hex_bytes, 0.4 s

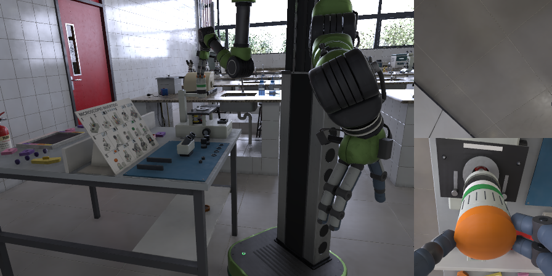R -38 85 1686, -21 98 1, -9 -1 -100, 48, tips 0 -32 145, 12 33 146, -12 33 146. L 257 262 449, 0 100 0, 87 0 50, 126, tips 0 75 145, 12 -74 147, -12 -74 147. Base. Camera 438, -1 27 96, 100 4 0

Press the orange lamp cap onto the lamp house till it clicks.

80080080080080080072C80072A8048008C28028008C2802800800800800800800000800800800800800800800800800800800800
